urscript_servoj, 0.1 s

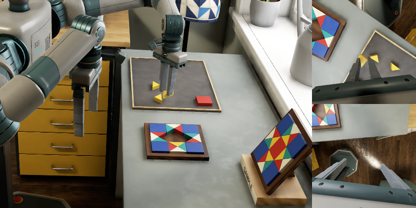R joints 108 69 -73 132 -61 110 -111, 380 -352 227, 0 0 -100, 0 -100 0, 128. L joints 99 40 -95 114 97 -88 -53, 542 177 78, 0 1 -100, -79 61 1, 26. Torso joints 636. Camera 706 -1547 967, -10 87 -48, 98 16 8
servoj([1.8862, 1.2128, -1.2674, 2.3029, -1.0646, 1.9243, -1.9409]) # right
rq_move(0) # right
servoj([1.7363, 0.6997, -1.6581, 1.9977, 1.6931, -1.5412, -0.9330]) # left
rq_move(202) # left
set_torso([0.636])

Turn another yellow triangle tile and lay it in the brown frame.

servoj([1.8861, 1.2135, -1.2670, 2.3029, -1.0643, 1.9235, -1.9416]) # right
servoj([1.7157, 0.5446, -1.6423, 1.8934, 1.6851, -1.5332, -1.0904]) # left
rq_move(212) # left
